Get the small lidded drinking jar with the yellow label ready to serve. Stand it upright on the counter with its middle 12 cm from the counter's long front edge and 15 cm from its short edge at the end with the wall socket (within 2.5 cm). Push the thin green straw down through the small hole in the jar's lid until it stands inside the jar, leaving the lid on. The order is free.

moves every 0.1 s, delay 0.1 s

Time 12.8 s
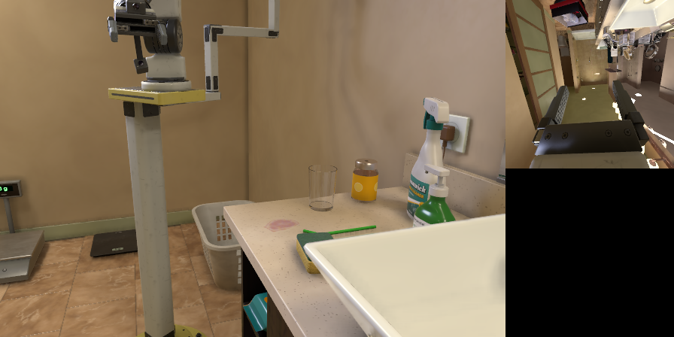C516 R451494417531539413594505535068

hold
R504503500501499500500
R509507501502497500500
R519514503504492501500
R531523504506488502497
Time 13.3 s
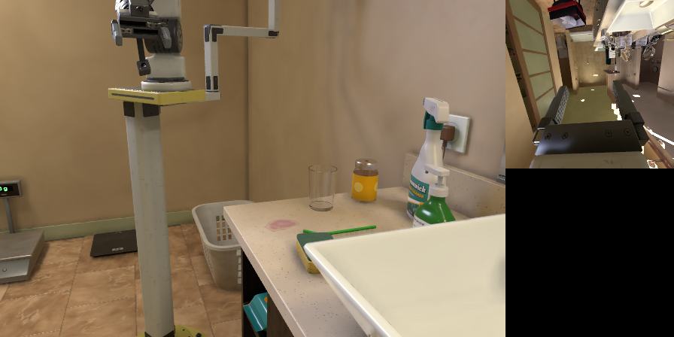C516 R453496417533541415592504538068

R540530505507485502500
R544534506508483502493
R544535507508482503500
R544535507507482503494
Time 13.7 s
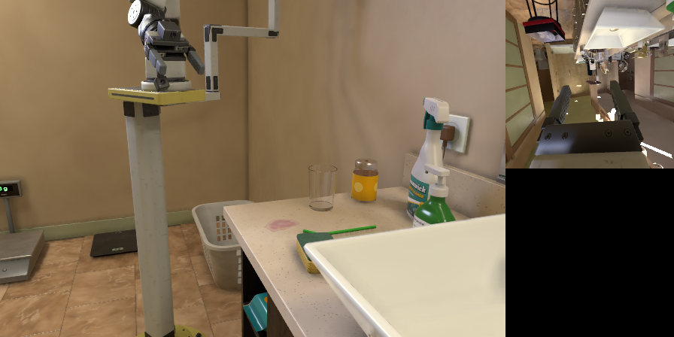C516 R470509419549550429581502558060

R543534507506482502500
R543534507506482502494
R543535507506482503500
R543535507505482503493
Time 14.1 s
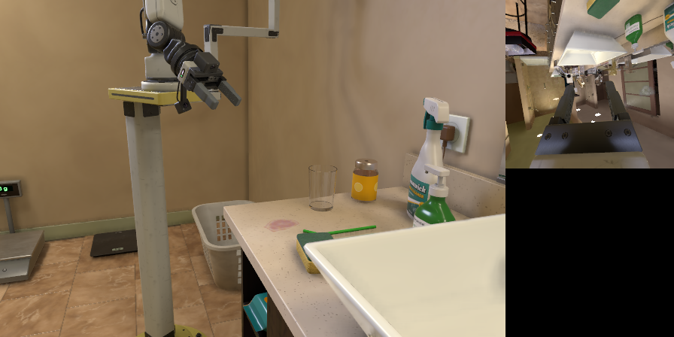C516 R489523422563558449563498577048

R542535508504482502500
R541535508503481502494
R540536507502481502500
R540537507502480502496
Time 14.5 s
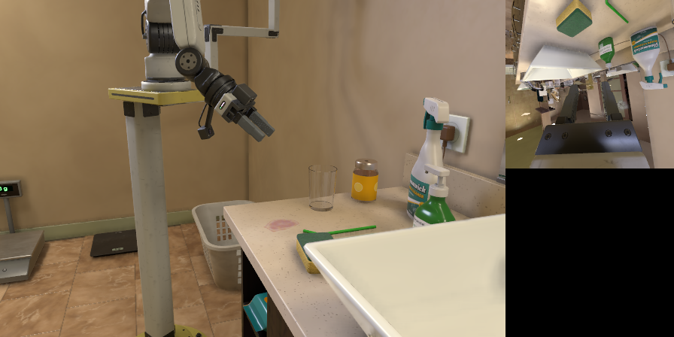C516 R507538425572563471540496591035

R539537507501480502500
R538537507500479502497
R536539507499478502500
R534540506498476503500
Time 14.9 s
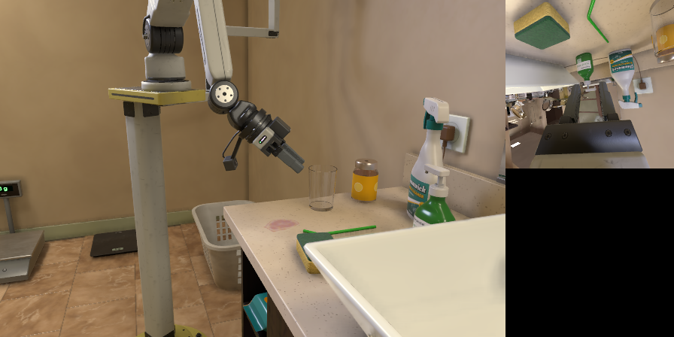C516 R523554428575566494511496599028

R528539506497476503500
R520535505497477504500
R511526503497482504500
R504515502498488503500
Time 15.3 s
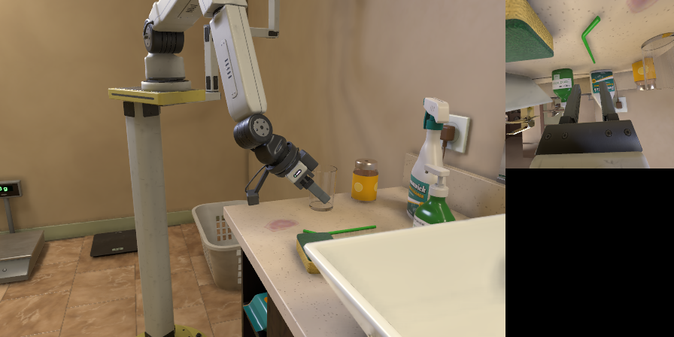C516 R534570430570570517477499597028

R500507501
R500502500
R500500500500500500500
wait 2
R501504500500500500497
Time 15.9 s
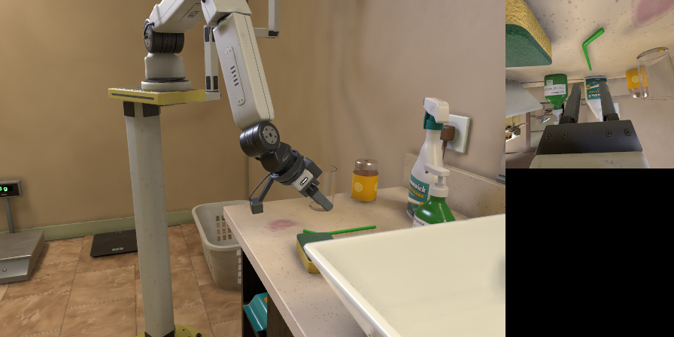C516 R535573431567571521470500595028

R502510500
R504519500500500500497
R506525500
R505527501500500500497
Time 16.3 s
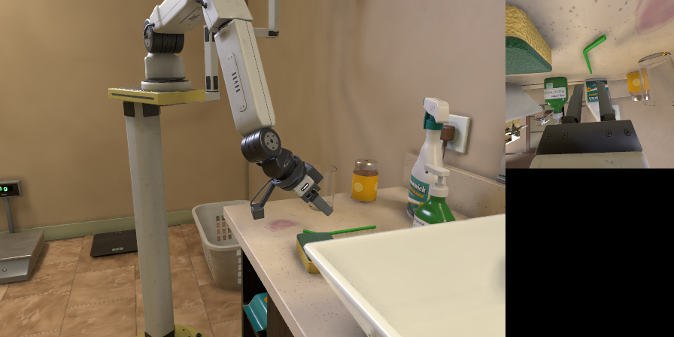C516 R535577430567571521470500595022

R503523501
R501516500500500500497
R501511500
R500506500
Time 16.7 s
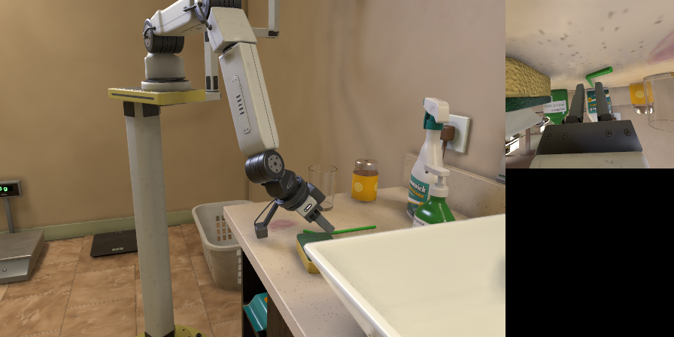C516 R537587431567571521470500595016

R500503500
hold
hold
R500500500500500500497
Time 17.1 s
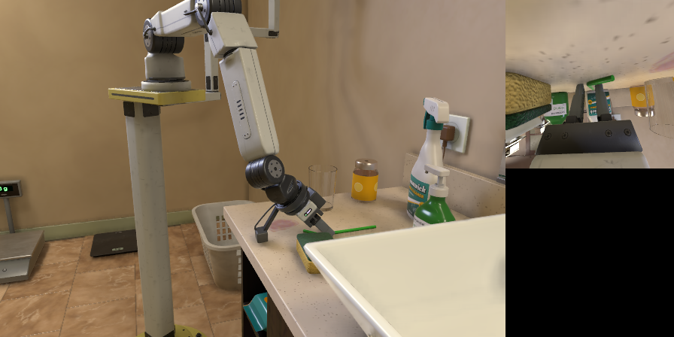C516 R537588431567571521470500595016

hold
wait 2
R500500500500500500497
hold
R500500500500500500497
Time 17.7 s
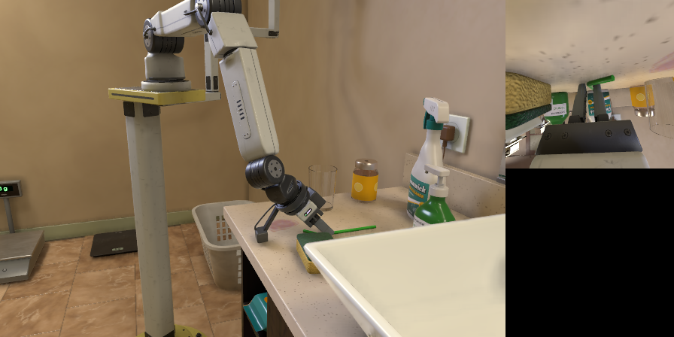C516 R537588431567571521470500595010

hold
hold
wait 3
R500493501499500500500
R501484501
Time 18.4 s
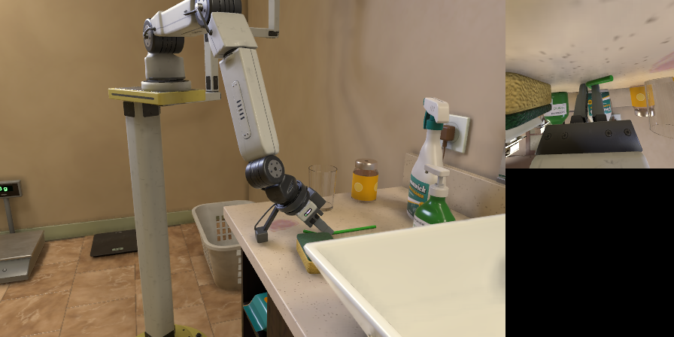C516 R537588431567571521470500595006

R503470504496498500500
R504458508492495501500
R507451513485490502500
R510451518480486504500
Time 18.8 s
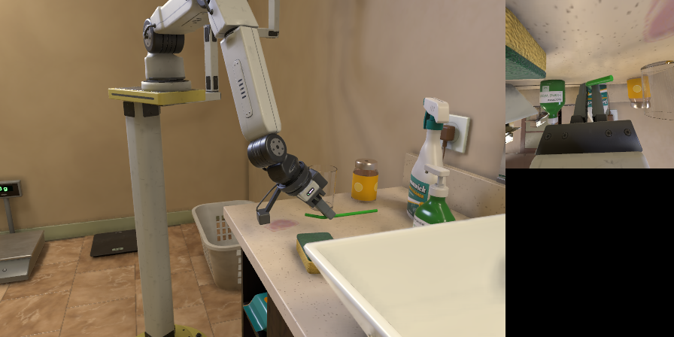C516 R538577432566573519467506594006

R514455523475482505500
R516458527473479505500
R517461531472478505500
R519464533472477505500
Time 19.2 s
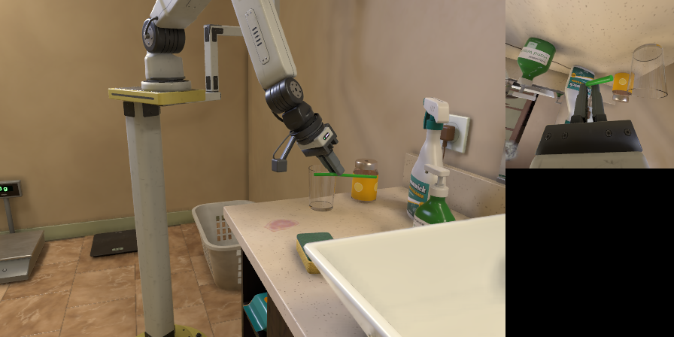C516 R543557442558581507444533576006

R521468535471475505500
R522471537471474504500
R523473539471474505500
R524476539471474506500
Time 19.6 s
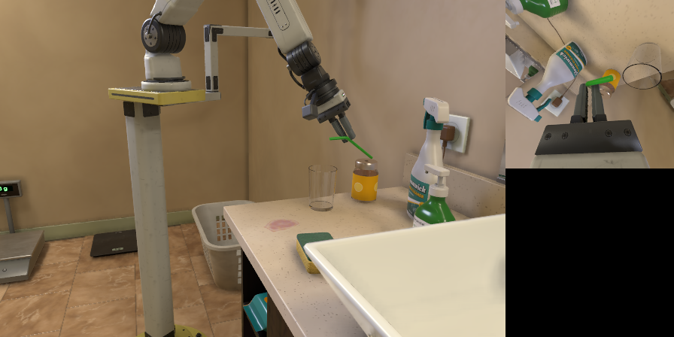C516 R552543456552585491421552533006

R525479539469473506500
R524483539468472507500
R523487536466473509500
R520492532465474511500
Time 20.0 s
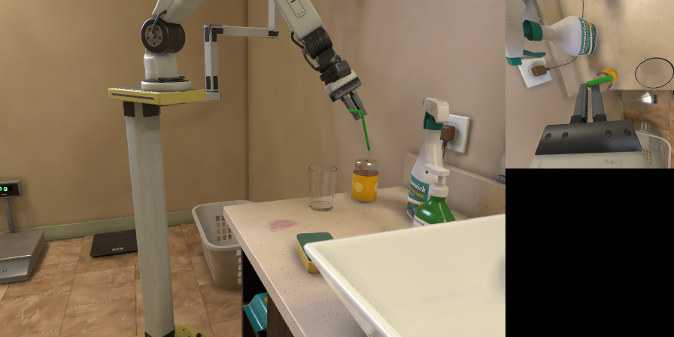C516 R562534473552581473415546476006

R515498523467478512500
R509503513471483512500
R504504505481489509500
R501503501490495505500
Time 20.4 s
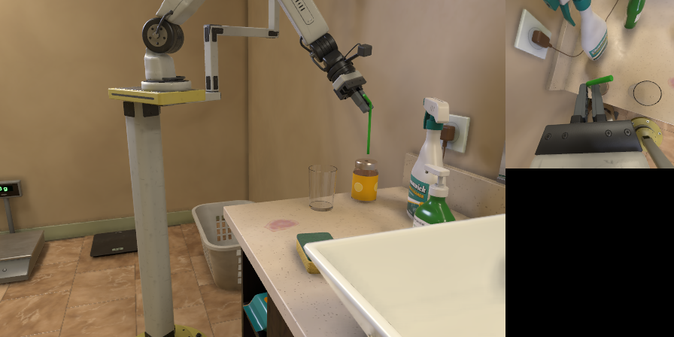C516 R569533483550572453424510436006

R500501500496498502500
hold
R500500500500500500500
hold
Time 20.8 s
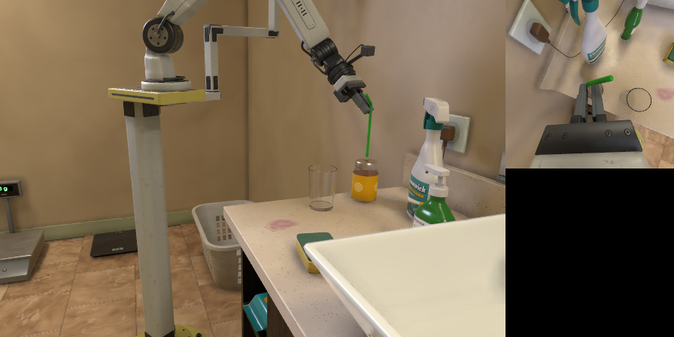C516 R569533483549570448427500431006

hold
R500504500
R500508500
R500509500
R500508500
R500505500
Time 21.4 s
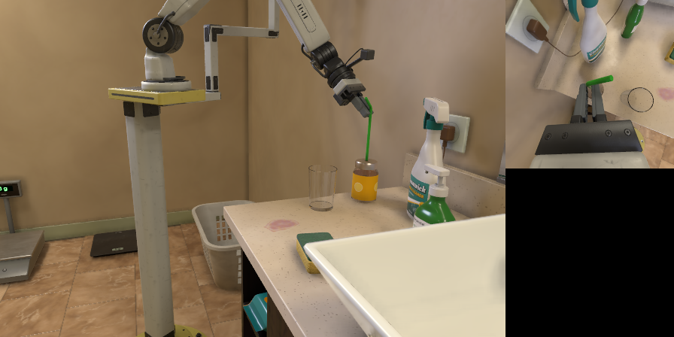C516 R569536483549570448427500431006

hold
hold
R500505500
R500510500
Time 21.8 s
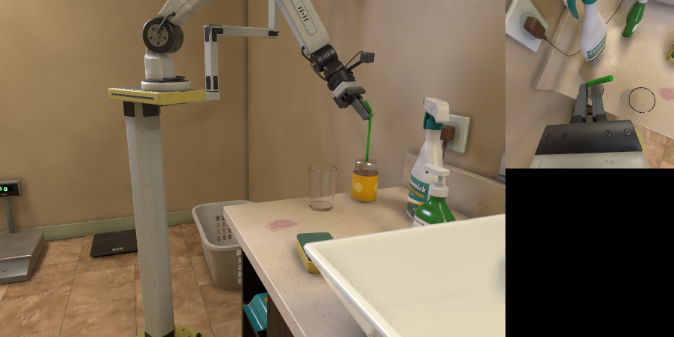C516 R569537483549570448427501431006

R500518500
R500526500
R500532500
R500532500
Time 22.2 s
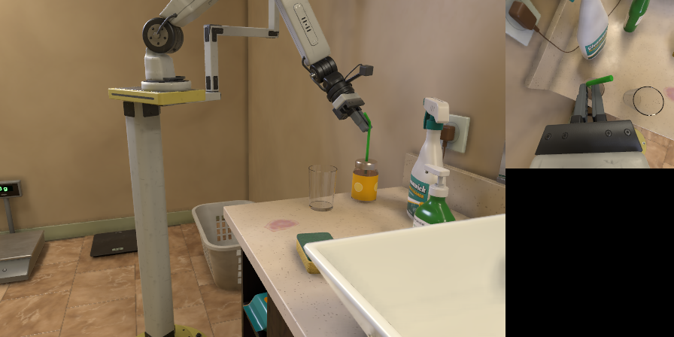C516 R569546483549570448427500431006

R500530500
R500526500
R500520500
R500513500
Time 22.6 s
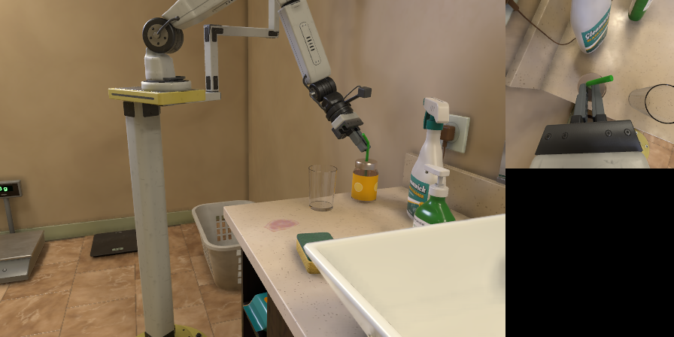C516 R569558483549570448427501431006

R500507500
R500504500
hold
hold
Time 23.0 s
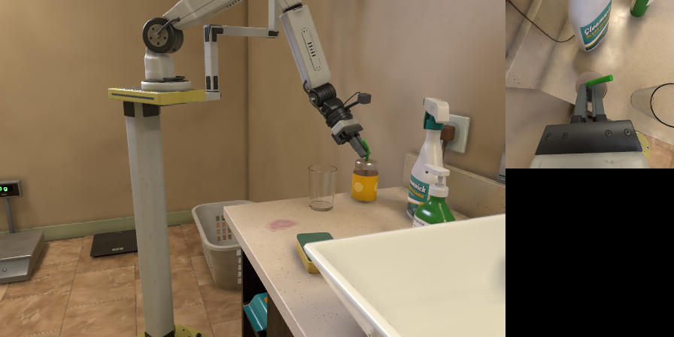C516 R569561483549570448427501431006

hold
R499501500500500500540
R499501500500500500540
R500500500500500500540
R500500500500500500526
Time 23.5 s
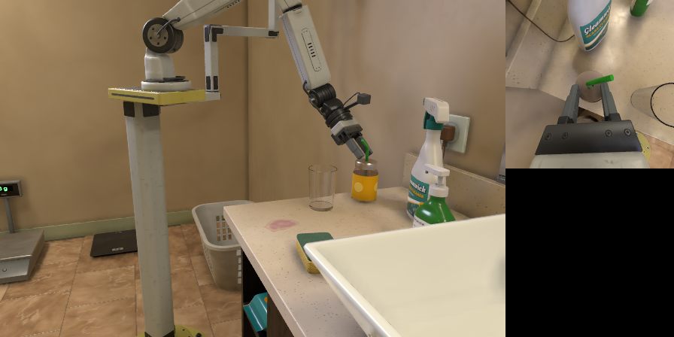C516 R569561483549570448427501431042

hold
hold
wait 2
R501505499
R503512497499500500500
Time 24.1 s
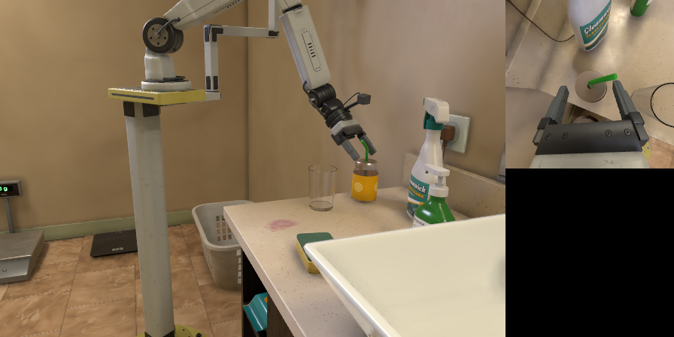C516 R569561483549570448427501431068

R504521496
R504526496499500499500
R503526497499500499500
R502523498
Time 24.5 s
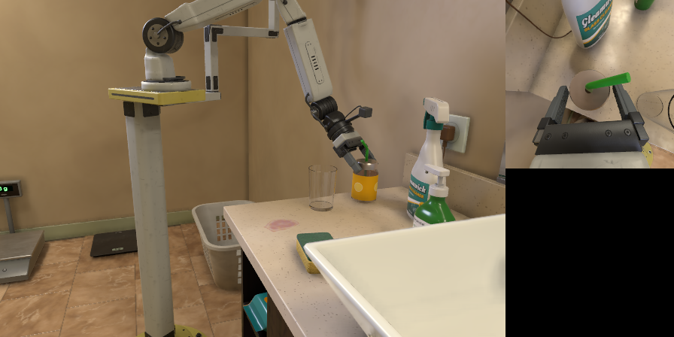C516 R571570482550569447427500431068

R501515499
R500507500
hold
R500501500
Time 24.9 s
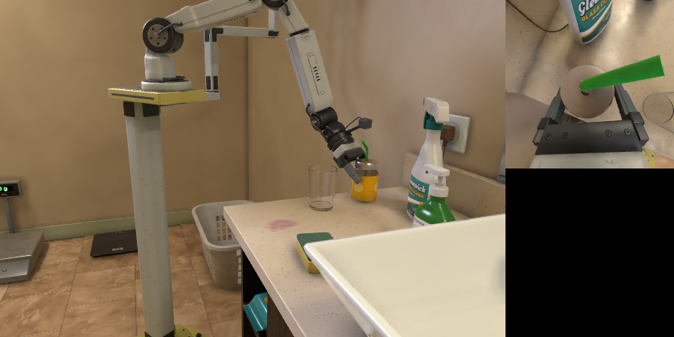C516 R571576481550568447427500432068

R500500500500499500460
R500500500500500500460
R500500500500500500460
hold
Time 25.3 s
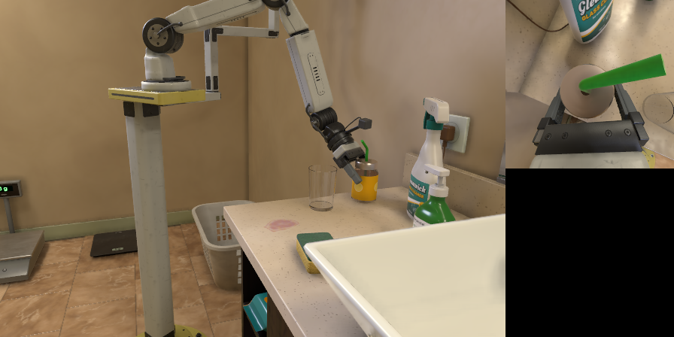C516 R571576481550568447427500431068

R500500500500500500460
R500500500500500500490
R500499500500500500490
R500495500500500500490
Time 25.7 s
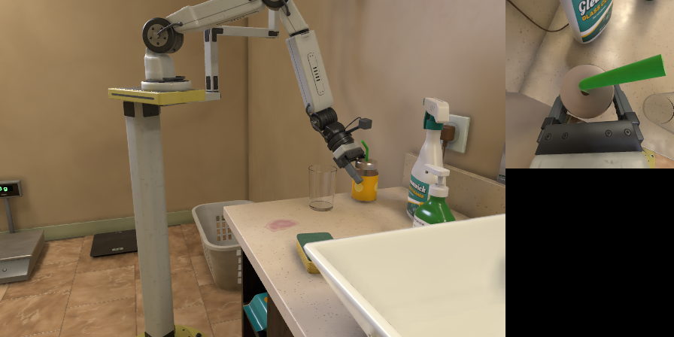C516 R571576481550568447427500431060

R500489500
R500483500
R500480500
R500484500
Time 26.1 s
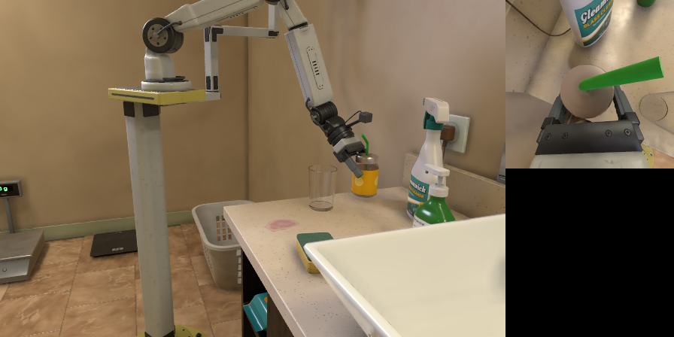C516 R571571481550568447428500431060

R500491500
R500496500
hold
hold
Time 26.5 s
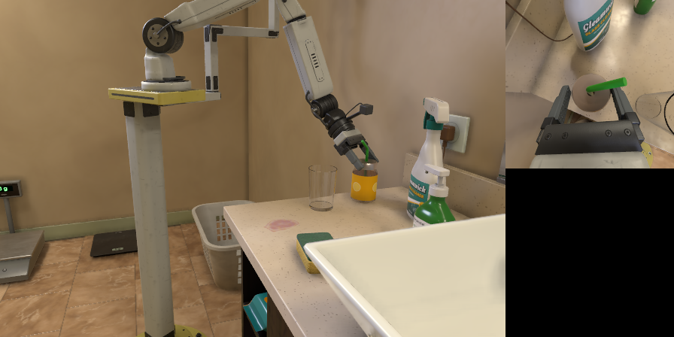C516 R571567481550568447427500431061

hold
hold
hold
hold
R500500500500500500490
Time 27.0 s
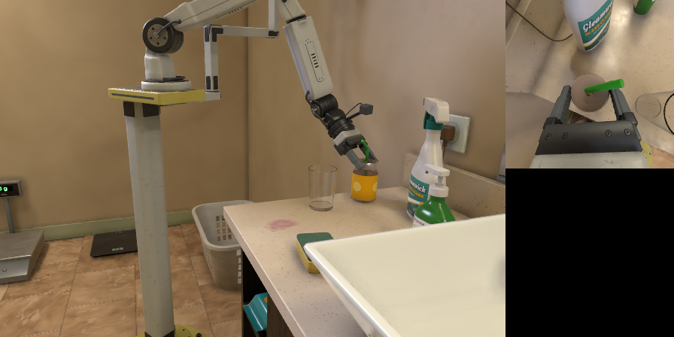C516 R571567481550568447427500431056

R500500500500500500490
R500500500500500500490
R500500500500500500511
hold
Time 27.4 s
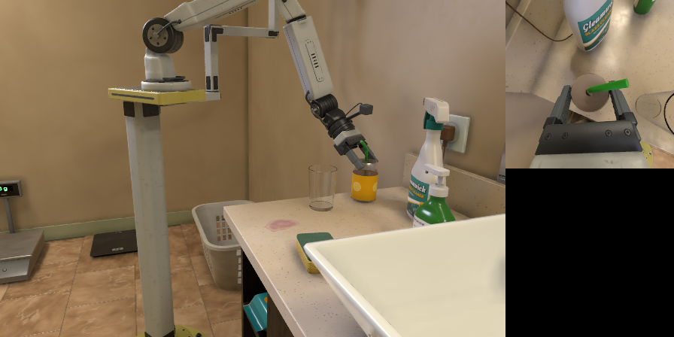C516 R571567481550568447427500431056

hold
hold
hold
R500503500
R500507500
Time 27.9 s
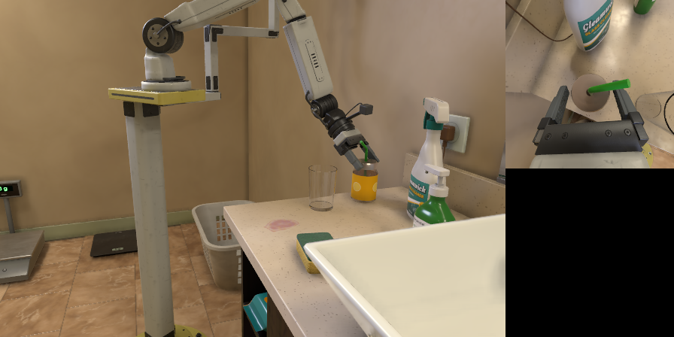C516 R571567481550568447427500431067

R500512500
R500515500
R499516500
R499513500
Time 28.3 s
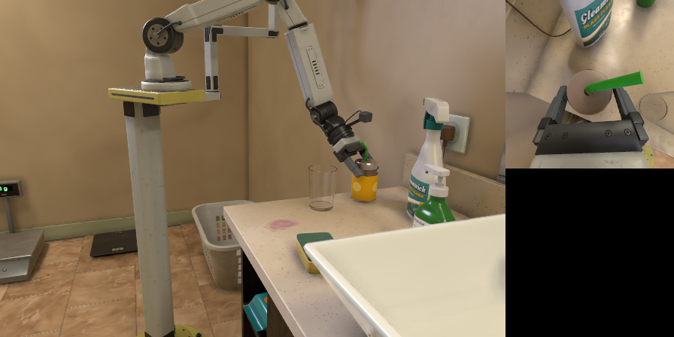C516 R571572481550568447427500431067

R500509500
R501505500
hold
hold
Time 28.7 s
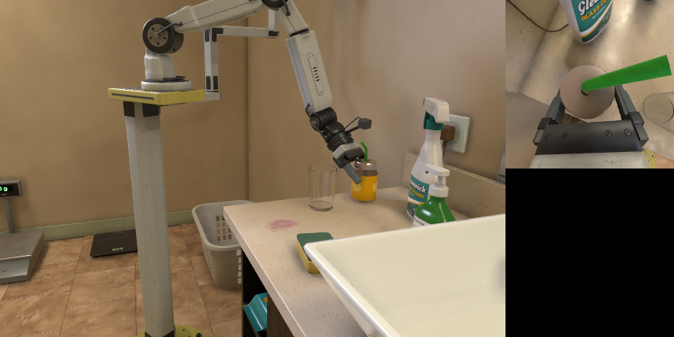C516 R571576481550568447427500431067

R500500501500500500460
R500500501500500500460
R500500500500500500460
R500500500500500500490
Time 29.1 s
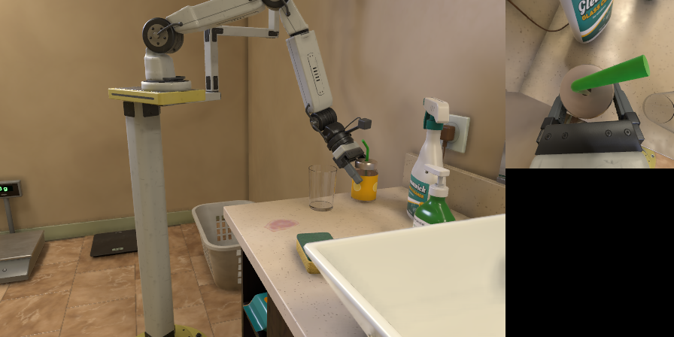C516 R571576482550568447427500431061

R500499500500500500490
R500496500500500500490
R500490500
R500484500
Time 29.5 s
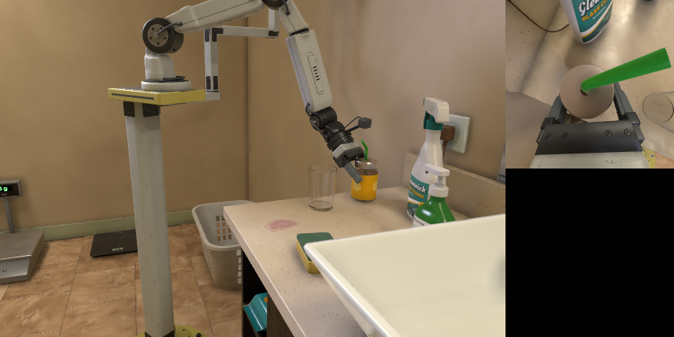C516 R571575482550568447427500431061

R500480500
R500483500
R500488500
hold
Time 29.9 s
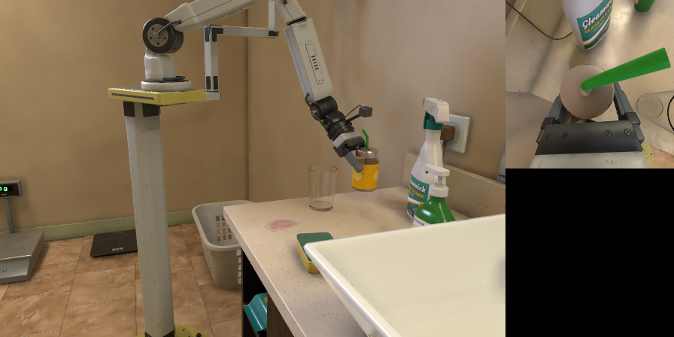C516 R571568482550568447427500431061

R500498500
hold
hold
R500493499
R500486496
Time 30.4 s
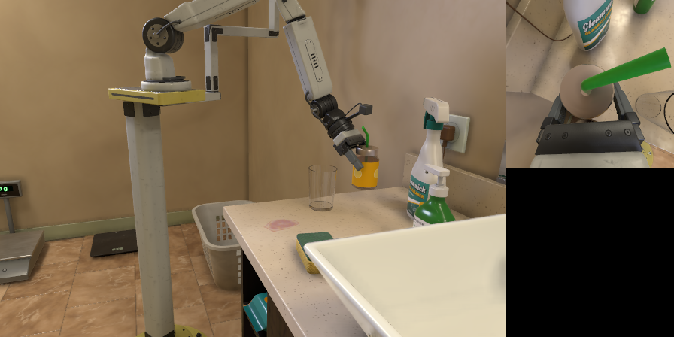C516 R571567482550568447427500431061

R501478485
R501473474
R497475463
R492481457
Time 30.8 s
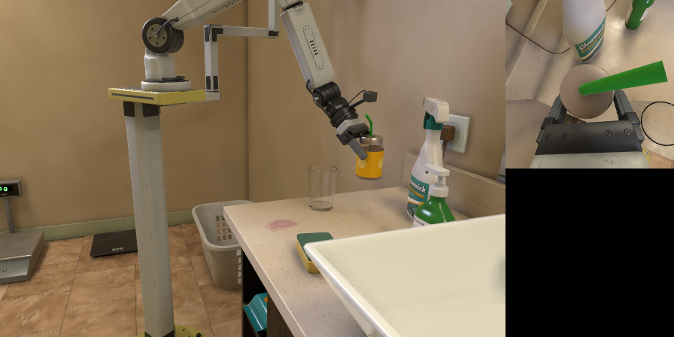C516 R571557474550568447427500431061

R486487454
R480491455
R473495459
R467497463499500500500
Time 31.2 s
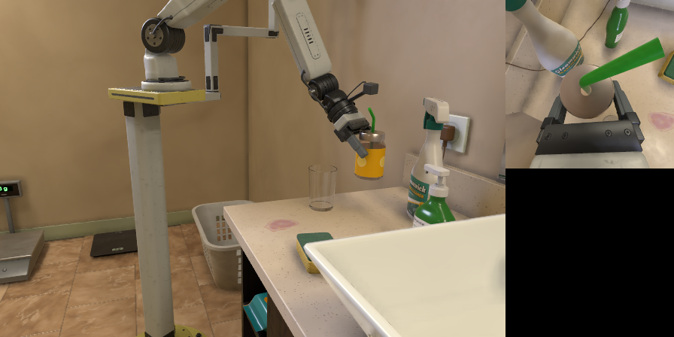C516 R564553455550568447427500431061

R462501468
R458503474
R455507481
R453510488
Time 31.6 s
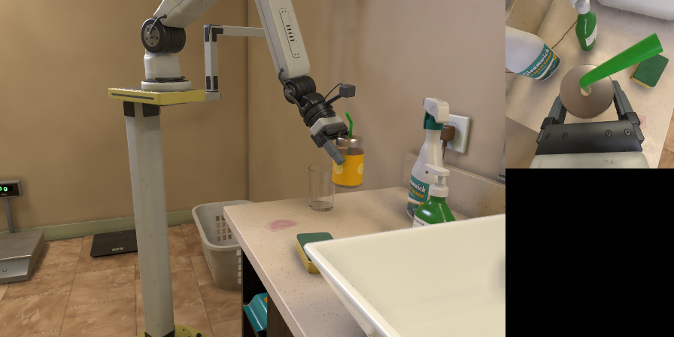C516 R547553442550568447427500431061

R454515495
R456521500
R462528504
R469533506
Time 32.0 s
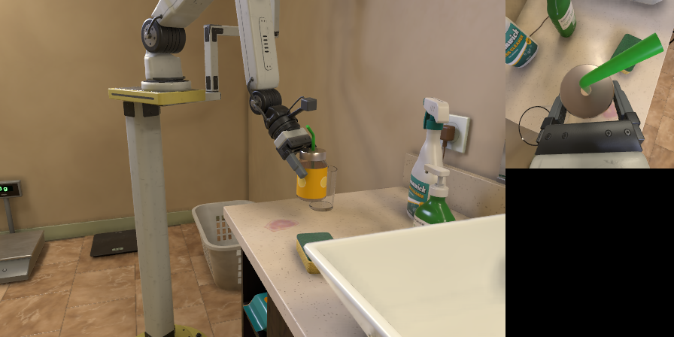C516 R528561441551568447427500431061

R479532506
R488528504
R496519502
R499512501
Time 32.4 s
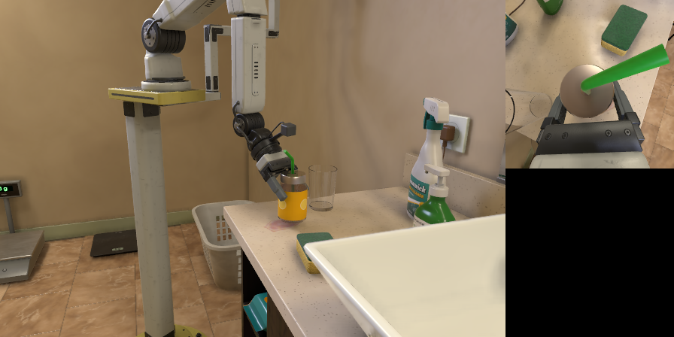C516 R520574443550568447427500431061

R500506500
hold
R500500500
R500500500
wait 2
R500500500500500500510
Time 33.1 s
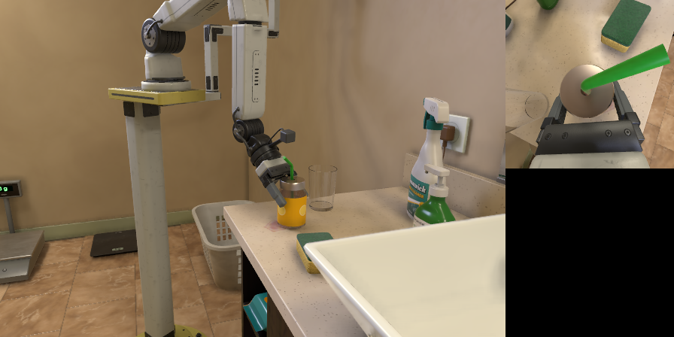C516 R520576443550568447427500431061

hold
hold
hold
R499500501
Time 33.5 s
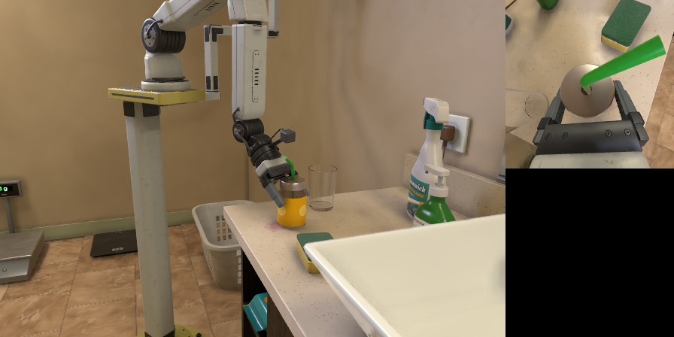C516 R520576443550568447427500431068

R497499503
R494495507
R489489512
R484481517501500501500
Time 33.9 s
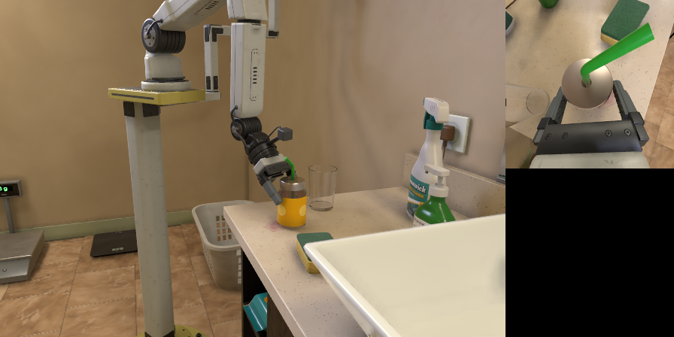C516 R519574445550568447427500431068

R480474521502500502500
R479470522502500502500
R481470519502500502500
R486476514502500502500
